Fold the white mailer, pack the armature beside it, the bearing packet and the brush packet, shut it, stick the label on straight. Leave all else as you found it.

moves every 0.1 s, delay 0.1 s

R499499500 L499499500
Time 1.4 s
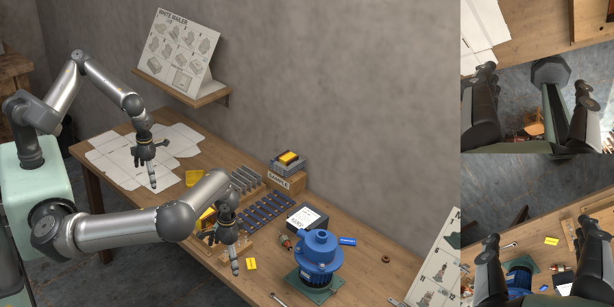C535 R500801533500600500458500591126t500425645i523574647m500574647r477574647e468706469 L425791625500600500541500409126t500576645i523426647m500426647r477426647e366695665

R499497500 L499497499
R499491499e501493502 L499492499e502493500
R499484499e501485502 L499484500e502485500
R499478500e501480502 L499478500e501480499
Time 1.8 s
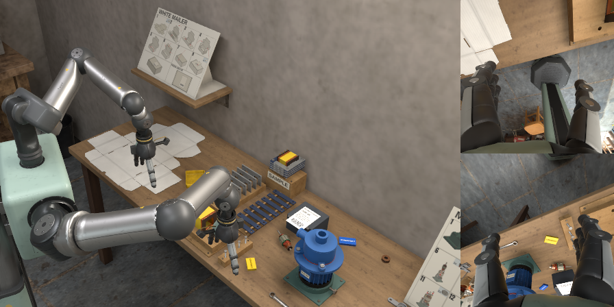C535 R500798533500600500458500591126t500425645i523574647m500574647r477574647e468705469 L425789625500600500541500409126t500576645i523426647m500426647r477426647e366694665

R498474500e500478502 L499473499e500478499
R499476500e500479502 L499476499e501479499
R499479499e501481502 L499480500e502480499
R499480499e501482502 L499480500e502481500
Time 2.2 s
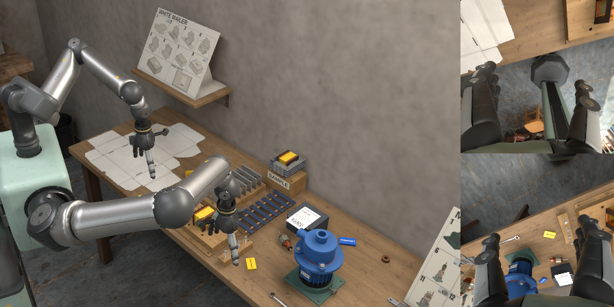C535 R500788533500600500458500591126t500425645i523574647m500574647r477574647e467695469 L425778625500600500541500409126t500576645i523426647m500426647r477426647e365684664

R499479500e501481502 L499479500e502480500
R499479500e501480503 L498479500e502480500
R499478500e501479503 L499478499e502479500
R499478499e501479503 L499479499e502480499
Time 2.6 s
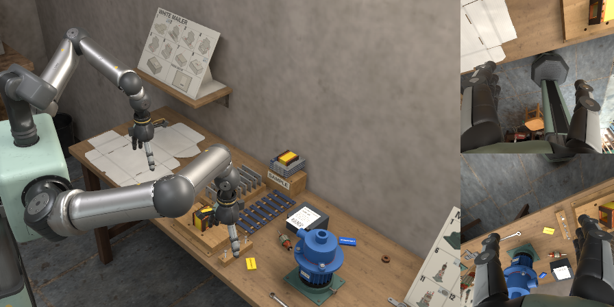C535 R500779533500600500458500591126t500425645i523574647m500574647r477574647e467686469 L425769625500600500541500409126t500576645i523426647m500426647r477426647e365675665

R499482499e501482502 L499482500e503482500
R499488500e502486503 L499488500e504485500
hold
L499499499
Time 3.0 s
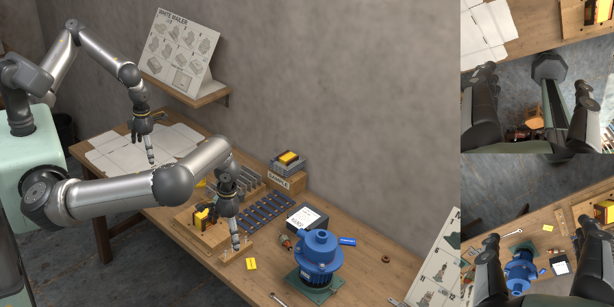C535 R500773533500600500458500591126t500425645i523574647m500574647r477574647e468678469 L425763625500600500541500409126t500576645i523426647m500426647r477426647e366667665

hold
hold
hold
B500501500
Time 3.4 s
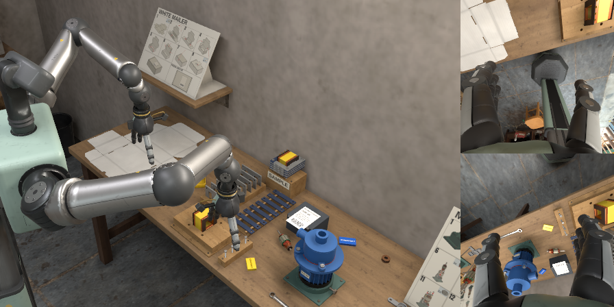C535 R500773533500600500458500591126t500425645i523574647m500574647r477574647e468678470 L425763625500600500541500409126t500576645i523426647m500426647r477426647e366667665

B499506503
B498515507
B496524511
B495534515
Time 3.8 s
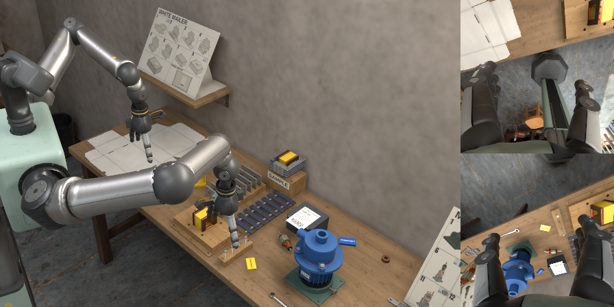C535 R498773538500600501457499590126t500425645i523574647m500574647r477574647e467678473 L422763629500600501542501409126t500576645i523426647m500426647r477426647e363667667

B494542519
B493549523
R498499501 B491554525
B490560528
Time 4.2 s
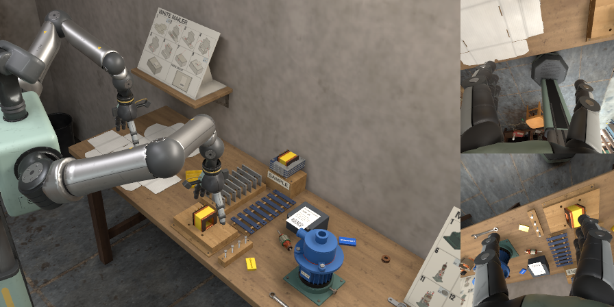C535 R486773565500600500451500587126t500425645i523574647m500574647r477574647e460677495 L404763651500600500548500412126t500576645i523426647m500426647r477426647e345667683

B489563529
B489565530
B489567531
B489567531
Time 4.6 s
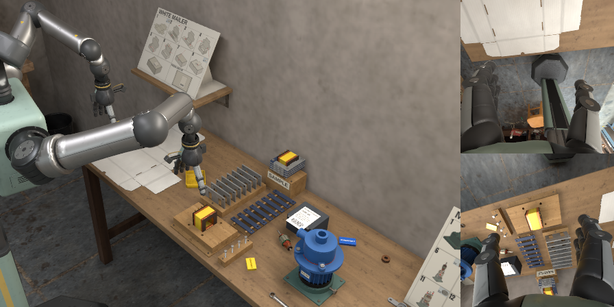C535 R466773600500600500444500583126t500425645i523574647m500574647r477574647e447678528 L377763678500600500555500417126t500576645i523426647m500426647r477426647e316667705

B489566531
B490564530
B490560528
B491554525
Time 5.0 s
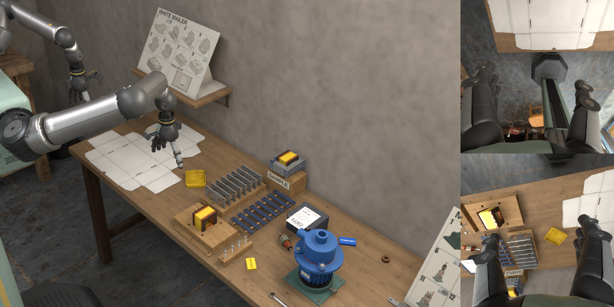C535 R442773635500600500436500577126t500425645i523574647m500574647r477574647e430678561 L347763705500600500563500422126t500576645i523426647m500426647r477426647e283667725

B493548522
B494541519
B495532515
B496524512
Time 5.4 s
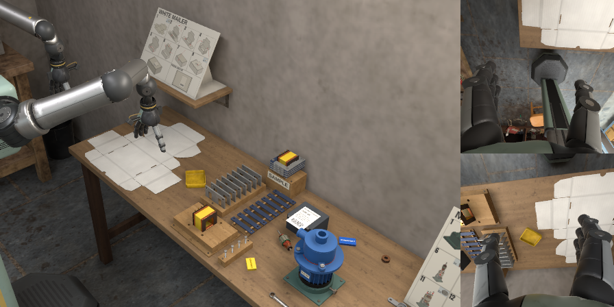C535 R424773658500600500432500573126t500425645i523574647m500574647r477574647e416678585 L324763721501600500568500427126t500576645i523426647m500426647r477426647e258667738

B498515507
hold
hold
hold
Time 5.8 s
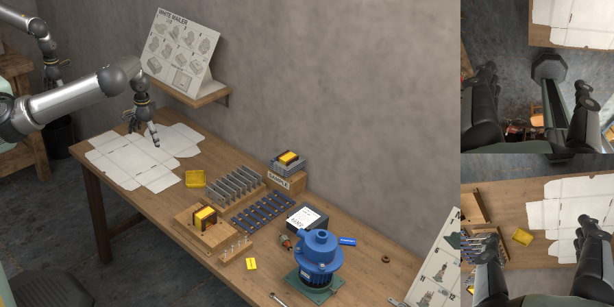C535 R419773664500600500430500572126t500425645i523574647m500574647r477574647e410678593 L317763725501600500569500428126t500576645i523426647m500426647r477426647e249667742

hold
hold
hold
R499502504501500500500 L503504504500491499500t500496500i500504500m500504500r500504500
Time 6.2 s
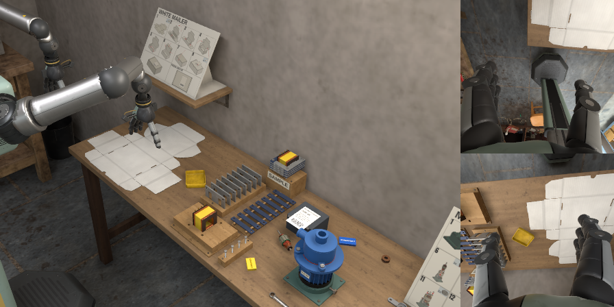C535 R420773663500600500430500572126t500425645i523574647m500574647r477574647e410678592 L318763725500600500569500428126t500576645i523426647m500426647r477426647e249667742

R501506507502500500500 L509509507500481498500t500493500i500507500m500507500r500507500
R502510509502500500500 L514513509499475498500t500490500i500510500m500510500r500510500
R502511511503500500500 L516515511499470497500t500489500i500510500m500510500r500510500
R501512512503500499500 L515516513499468497500t500490500i500511500m500511500r500511500
